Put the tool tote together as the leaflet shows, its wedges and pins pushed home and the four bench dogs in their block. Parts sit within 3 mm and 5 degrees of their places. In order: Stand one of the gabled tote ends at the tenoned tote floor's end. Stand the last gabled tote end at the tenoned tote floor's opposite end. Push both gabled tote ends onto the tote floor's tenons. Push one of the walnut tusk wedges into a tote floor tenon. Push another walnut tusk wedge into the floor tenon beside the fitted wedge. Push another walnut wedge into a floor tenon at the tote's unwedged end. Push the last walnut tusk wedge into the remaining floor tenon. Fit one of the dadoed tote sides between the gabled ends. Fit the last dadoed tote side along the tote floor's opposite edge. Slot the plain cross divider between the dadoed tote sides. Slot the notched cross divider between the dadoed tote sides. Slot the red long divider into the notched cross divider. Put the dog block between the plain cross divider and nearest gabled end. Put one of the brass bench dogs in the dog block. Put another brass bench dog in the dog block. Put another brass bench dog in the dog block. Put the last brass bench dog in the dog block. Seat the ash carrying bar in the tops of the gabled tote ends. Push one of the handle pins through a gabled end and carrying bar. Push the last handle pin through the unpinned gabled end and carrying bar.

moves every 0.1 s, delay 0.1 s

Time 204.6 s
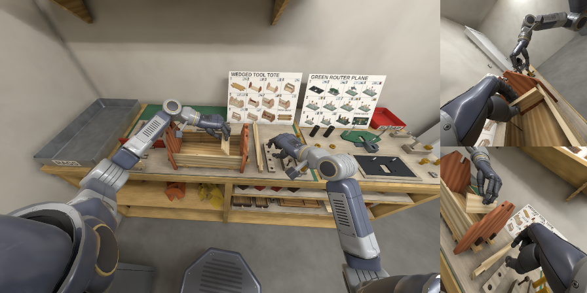C549 R553618346484590541461456581011t515529624i515566625m507543574r490540566l479539559e591627243 L504616362547588504412547507003t515462625i524444625m506444625r490457556l478458551e415601304 E509549

L500501500496500500500
L501502500496501500500
L501502500497500500500
L499501500
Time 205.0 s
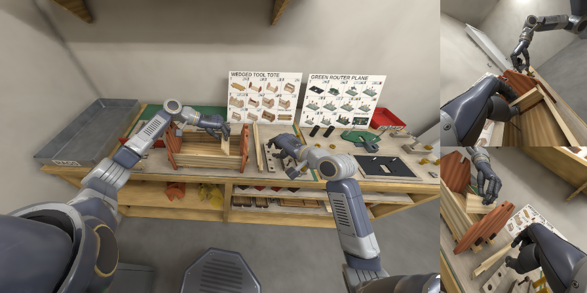C549 R553618346484590541461456581011t515529624i515566625m507543574r490540566l479539559e591627243 L504617362547588499412547505003t515462625i524444625m506444625r490457556l478458551e416600304 E509549

L499500499499499501500
L502499499500499508500
L507499499501500515500e501477515
L510499498502500517500e504471519
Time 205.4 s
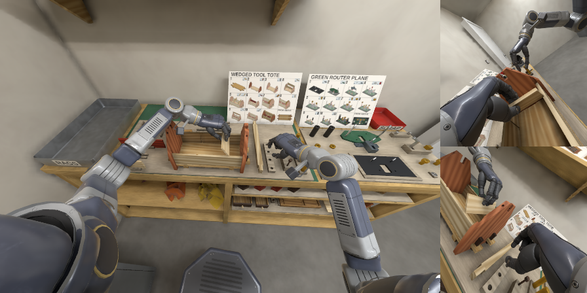C549 R553618346484590541461456581011t515529624i515566625m507543574r490540566l479539559e591627243 L504617363540592499409540503003t515462625i524444625m506444625r490457556l478458551e416598306 E509549

L510499498502500518500
L511501498501500518500
L510501499501500517500
L506501499501500511500
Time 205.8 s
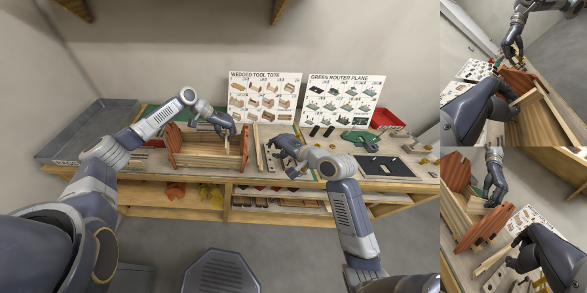C549 R553618346484590541461456581011t515529624i515566625m507543574r490540566l479539559e591627243 L507617363515599501401515504003t515462625i524444625m506444625r490457556l478458551e419586314 E509549

hold
hold
hold
hold
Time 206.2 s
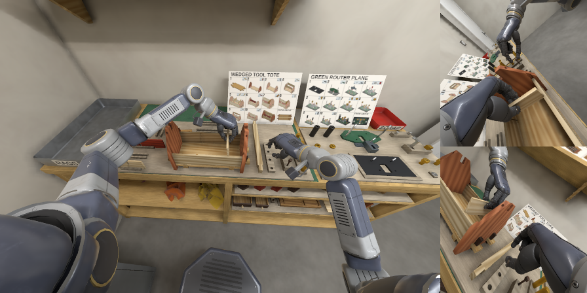C549 R553618346484590541461456581011t515529624i515566625m507543574r490540566l479539559e591627243 L508617363508600501400508504003t515462625i524444625m506444625r490457556l478458551e421582316 E509549

hold
L502503499501500505500
L505508499501501510500
L504517499500501508500
L502524499e505507500
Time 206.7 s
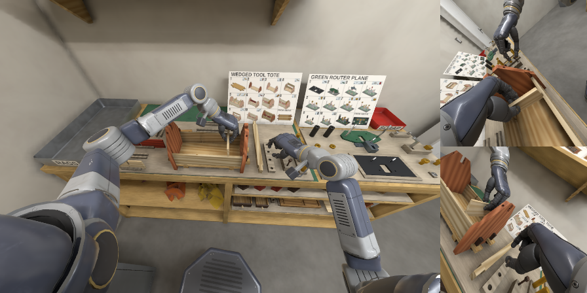C549 R553618346484590541461456581011t515529624i515566625m507543574r490540566l479539559e591627243 L509619363501600502400501505003t515462625i524444625m506444625r490457556l478458551e424580318 E509549

L500527499e501511497
L499526499e501512496
L499518499
L500509498
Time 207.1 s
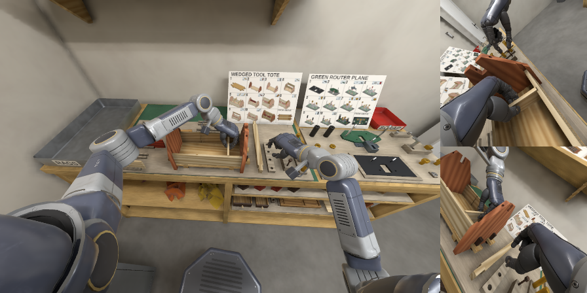C549 R553618346484590541461456581011t515529624i515566625m507543574r490540566l479539559e591627243 L509630363499600501400499505003t515462625i524444625m506444625r490457556l478458551e425584317 E509549

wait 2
Lt501487495i499505498m499506496
Lt500496499i500502500m500502499
Lt500501500i500499500m500499500
Lt500502500i500498500m500498500
Lt500503500i500497500m500497500
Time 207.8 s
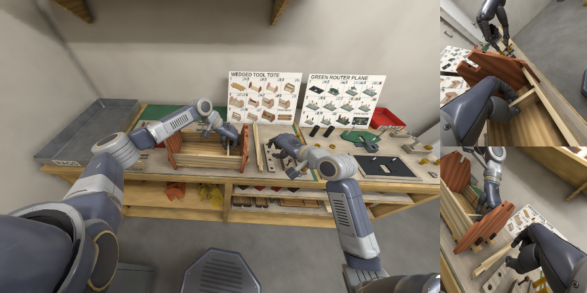C549 R553618346484590541461456581011t515529624i515566625m507543574r490540566l479539559e591627243 L509633363499600502400499505005t515463625i524443626m506443625r490457556l478458551e425585317 E509549

Lt500504500i500496500m500496500
Lt500508500i500493500m500493500r500502504l500502504
Lt500506500l500501503
Lm500496500r500502507l501502506
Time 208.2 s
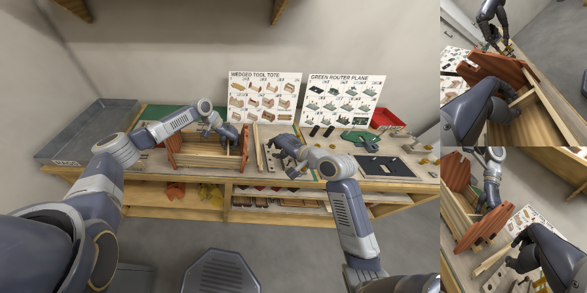C549 R553618346484590541461456581011t515529624i515566625m507543574r490540566l479539559e591627243 L509633362499600502400499505014t515468625i524439625m506439625r490458556l478459552e425585317 E509549

Ll500500503
Lr500500504l500500503
Lr500500502l500500502
L500498499r500500502
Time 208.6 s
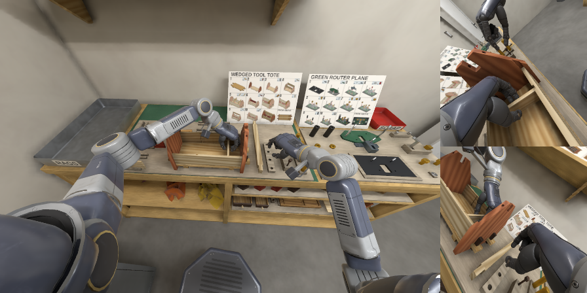C549 R553618346484590541461456581011t515529624i515566625m507543574r490540566l479539559e591627243 L509633362499600502400499505022t515472625i524435626m506435625r490459564l478460557e425585317 E509549

L500487499r500500502
L499473499l500500501
L495461499500499500500
L489455499500497500500e491477503
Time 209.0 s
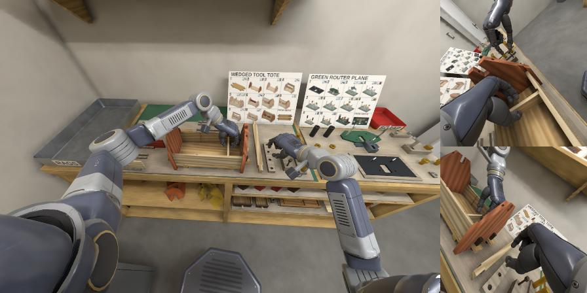C549 R553618346484590541461456581011t515529624i515566625m507543574r490540566l479539559e591627243 L509625362499600502400499505022t515472625i524435626m506435625r490459566l478460559e425583317 E509549

L477457499500494500500l501501501e481477498
L465462499500492500500
L459465499500491500500
L457466499499490500500
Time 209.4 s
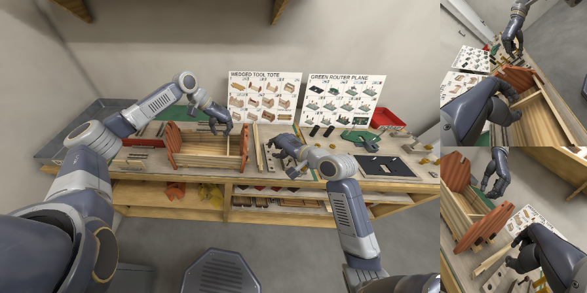C549 R553618346484590541461456581011t515529624i515566625m507543574r490540566l479539559e591627243 L497607363499600502400499495022t515472625i524435626m506435625r490459566l479461560e417574316 E509549

L457466499499490500500e473484485
L457467498499489501500e474482484
L456470497500487501500e474486481
L456475495499485500500e473488478
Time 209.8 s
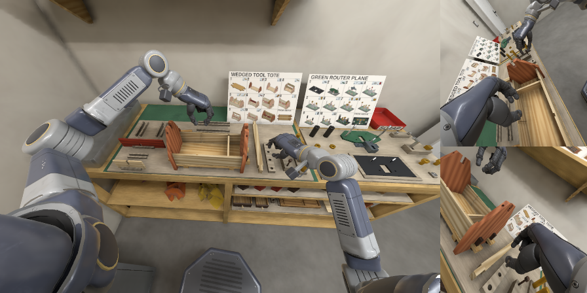C549 R553618346484590541461456581011t515529624i515566625m507543574r490540566l479539559e591627243 L478593362498600501402498478022t515472625i524435626m506435625r490459566l479461560e404568309 E509549

Re502501502 L458484492499483500500
L462494490499482501500
L465498489500482501500
L467502488499482500500
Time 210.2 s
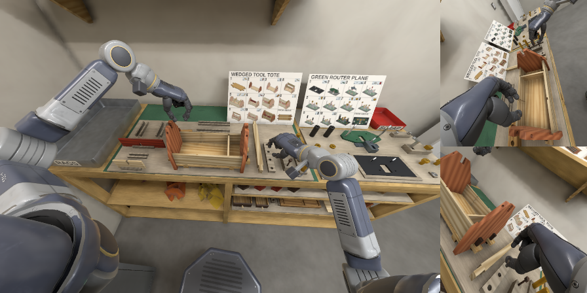C549 R553618346484590541460456581011t515529624i515566625m507543574r490540566l479539559e591626244 L461587359498600500411498454022t515472625i524435626m506435625r490459566l479461560e392564297 E509549

L467501488499481500500
L467501488499481501500
L467501488500482501500
L468501488500482500500e487499471
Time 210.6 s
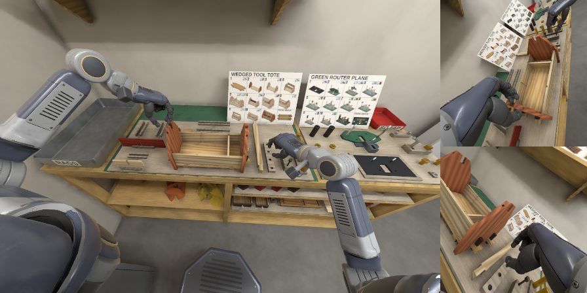C549 R553618346484590541461456581011t515529624i515566625m507543574r490540566l479539559e591627244 L446588354498600498428497431022t515472625i524435626m506435625r490459566l479461560e384565284 E509549

L468501489499481500500e488498471
L467502489499481501500e490498472
L466506489499482501500e492500472
L465511490499482500500
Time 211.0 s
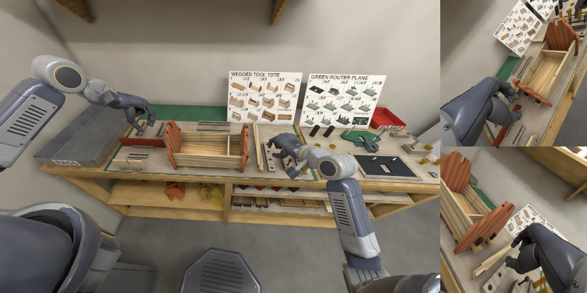C549 R553618346484590541461456581011t515529624i515566625m507543574r490540566l479539559e591627244 L431589350498600497451497413022t515472625i524435626m506435625r490459566l479461560e378565271 E509549

L464522493500483500500
L464533496500484501500
L466539498499486501500e499518478
L468542500500488500500e501518481
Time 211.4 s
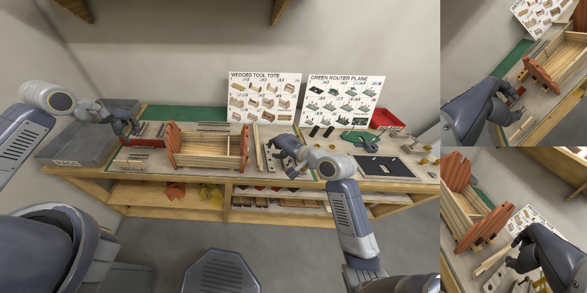C549 R553618346484590541461456581011t515529624i515566625m507543574r490540566l479539559e591627244 L415601347499600496474496403022t515472625i524435626m506435625r490459566l479461560e376571259 E509549

L469543501500489500500
L471543501500490501500
L475543500500491501500
L481542500500493501500e506520492
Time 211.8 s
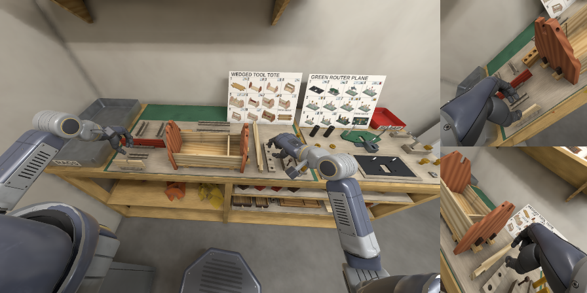C549 R553618346484590541461456581011t515529624i515566625m507543574r490540566l479539559e591626244 L402620348500600495490495401022t515472625i524435626m506435625r490459566l479461560e378580251 E509549

L490535500e505515495
L497525499500499500500
L501512498
hold
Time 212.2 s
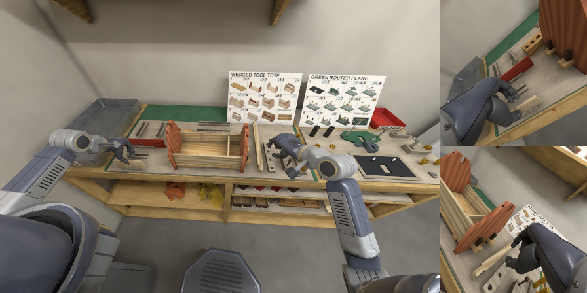C549 R553618346484590541461456581011t515529624i515566625m507543574r490540566l479539559e591627244 L398634348501600494495494400022t515472625i524435626m506435625r490459566l479461560e380588249 E509549

L501499499
hold
L501501499
L501508499501500501500
L500515499
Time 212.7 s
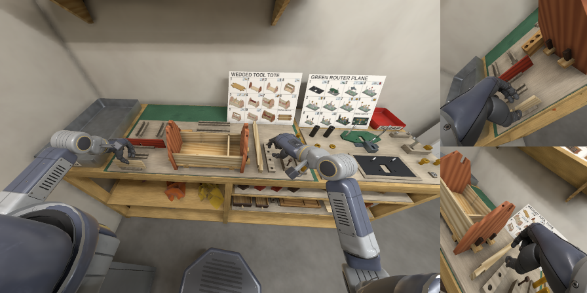C549 R553618346484590541461456581011t515529624i515566625m507543574r490540566l479539559e591627244 L398634348500600495495495400022t515472625i524435626m506435625r490459566l479461560e380589249 E509549

L500516499501500500500
L500514499
L501509499501500500500
hold
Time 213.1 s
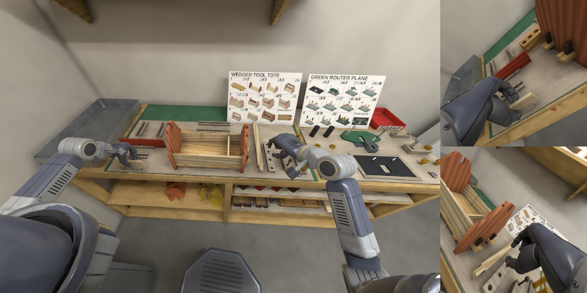C549 R553618346484590541461456581011t515529624i515566625m507543574r490540566l479539559e591627244 L398641348500600496495496400022t515472625i524435626m506435625r490459566l479461560e382593248 E509549

hold
Lt500494500i499505500m500504500
Lt500493500m500505500
Li500506500m500505500
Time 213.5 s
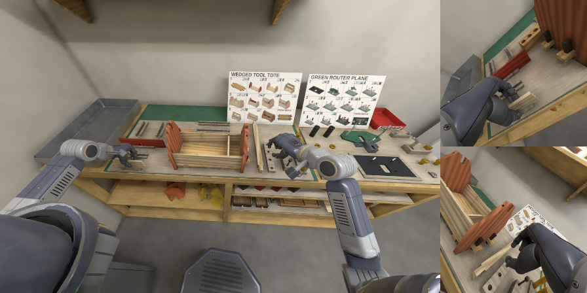C549 R553618346484590541461456581011t515529624i515566625m507543574r490540566l479539559e591627244 L398642348500600496495496400017t515469625i524437626m506437625r490459566l479461560e382594247 E509549

Lt500494500i500506500m500505500
Lt500494500i500506500m500505500
Lt500494500i500506500m500505500
Lt500499499i500501499m500505500
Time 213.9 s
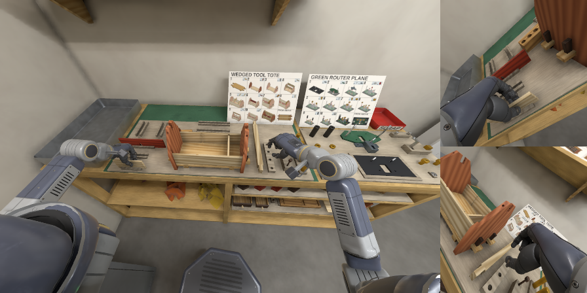C549 R553618346484590541461456581011t515529624i515566625m507543574r490540566l479539559e591627244 L398642348500600496495496400005t515464625i524443626m506443625r490459566l479461560e382593247 E509549

Lt501493498i499504499m500502499
Lt501486495i498507497m500504497r500500498l500500498
Lt502479493i498509497m499506496r500500497
Lt502479492i498510496m499508496l501500497
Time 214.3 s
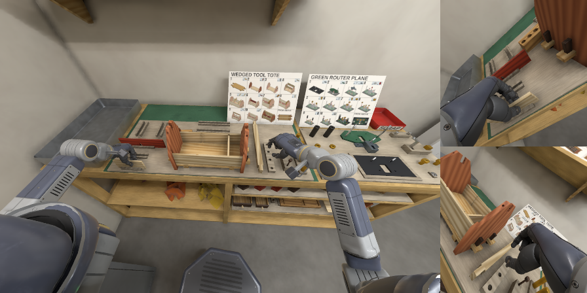C549 R553618346484590541461456581011t515529624i515566625m507543574r490540566l479539559e591627244 L398642348500600496495496400004t515463625i524444626m507444625r490460565l479461559e382593247 E509549

Lr500500497
Lt502481493r500500497l501499497
hold
Lr499500497l500500498
Ll500500498
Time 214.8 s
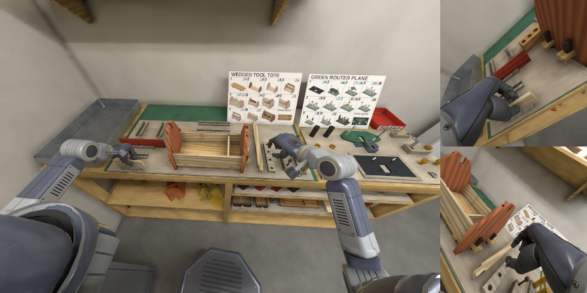C549 R553618346484590541461456581011t515529624i515566625m507543574r490540566l479539559e591627244 L398642348500600496495496400003t515462625i524444626m506444625r490460560l479460555e382593247 E509549

Lr500499497l500500498
L501499499
Lr500499498l500499498
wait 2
L501487499r500499499l500499499
L501472499e493485503
